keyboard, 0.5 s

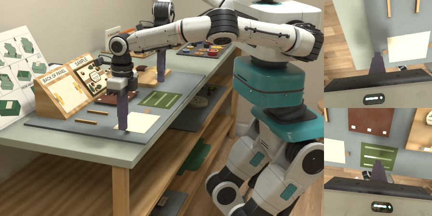R 5 533 1698, 0 100 0, 31 0 95, 0. L -112 577 1346, 0 100 0, 33 0 95, 0. Base. Camera 626, 1 36 93, 100 -2 0

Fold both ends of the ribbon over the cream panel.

R> a23 f16 s73
